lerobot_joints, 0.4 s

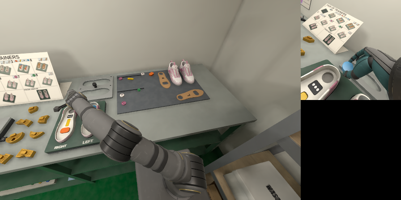R joints -70 47 -36 67 10 13 39, 527 493 909, 24 39 -89, 91 23 35, 18, tips 11 19 105, 14 60 105, 5 38 54. Torso joints 420. Base. Head -12 48. Camera 16 144 1391, 65 -14 -74, -21 -98 0
{"j1.pos": -70.1, "j2.pos": 47.5, "j3.pos": -35.6, "j4.pos": 67.5, "j5.pos": 10.1, "j6.pos": 13.4, "j7.pos": 39.0, "grip.pos": 22, "thumb_x.pos": 11.0, "thumb_y.pos": 18.6, "thumb_z.pos": 104.5, "index_x.pos": 13.6, "index_y.pos": 60.3, "index_z.pos": 105.2, "middle_x.pos": 5.5, "middle_y.pos": 37.6, "middle_z.pos": 54.3, "t1.pos": 420.5, "forward.pos": 0.0, "left.pos": 0.0, "turn_left.pos": 0.0, "pan.pos": -12.0, "tilt.pos": 48.1}

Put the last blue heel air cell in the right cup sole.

{"j1.pos": -76.5, "j2.pos": 51.7, "j3.pos": -40.2, "j4.pos": 67.5, "j5.pos": 10.1, "j6.pos": 11.8, "j7.pos": 44.2, "grip.pos": 3, "thumb_x.pos": 13.0, "thumb_y.pos": 25.6, "thumb_z.pos": 103.5, "index_x.pos": 13.7, "index_y.pos": 54.1, "index_z.pos": 103.7, "middle_x.pos": 5.5, "middle_y.pos": 37.6, "middle_z.pos": 54.2, "t1.pos": 420.5, "forward.pos": 0.0, "left.pos": -0.1, "turn_left.pos": 0.0, "pan.pos": -12.0, "tilt.pos": 48.1}
